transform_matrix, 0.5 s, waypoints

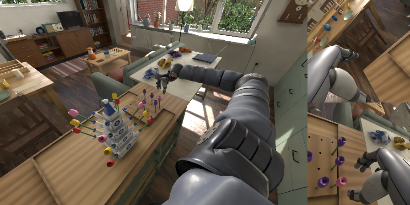R 516 -556 222, 4 3 -100, 94 -34 2, 46, tips 15 16 125, 24 78 126, 6 78 126, -10 40 66, -22 39 60. L 534 294 454, 0 0 -100, -100 0 0, 96, tips 15 12 123, 21 -106 124, 4 -106 125, -13 -107 122, -28 -104 102. Base. Head -46 43. Camera 108 -61 702, 51 -52 -68, -72 -70 0
right matrix: 0.337 0.941 0.036 0.516 0.941 -0.338 0.027 -0.556 0.038 0.025 -0.999 0.222; gripper: 0.046; thumb: 0.015 0.016 0.125; index: 0.024 0.078 0.126; middle: 0.006 0.078 0.126; ring: -0.010 0.040 0.066; little: -0.022 0.039 0.060
left matrix: 0.000 -1.000 0.001 0.534 -1.000 0.000 0.000 0.294 0.000 -0.001 -1.000 0.454; gripper: 0.096; thumb: 0.015 0.012 0.123; index: 0.021 -0.106 0.124; middle: 0.004 -0.106 0.125; ring: -0.013 -0.107 0.122; little: -0.028 -0.104 0.102
base: 0.000 0.000 0.000
head: -0.800 0.751

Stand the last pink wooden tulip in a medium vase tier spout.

right matrix: 0.392 0.920 0.000 0.522 0.920 -0.392 0.001 -0.546 0.001 0.000 -1.000 0.185; gripper: 0.047; index: 0.024 0.078 0.125; little: -0.021 0.039 0.059
left matrix: 0.000 -1.000 0.001 0.534 -1.000 0.000 0.000 0.295 0.000 -0.001 -1.000 0.454
head: -0.798 0.751
